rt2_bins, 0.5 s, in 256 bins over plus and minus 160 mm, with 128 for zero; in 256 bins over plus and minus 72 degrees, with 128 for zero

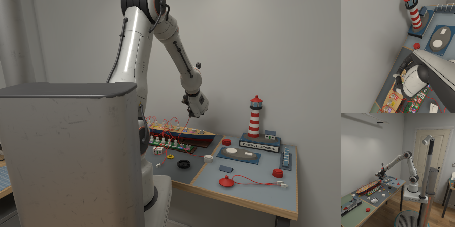R 727 -144 207, 75 50 -43, 15 -76 -63, 0, tips 23 55 154, 26 78 157, 9 64 88, -14 61 79, -31 59 72. Base. Camera -491 -192 534, 95 11 -29, 11 -99 -2

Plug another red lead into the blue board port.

0 106 138 133 184 157 135 255 128 128 128 128 128 128 128 128 128 128 128 128 128 128 128 128 128 128
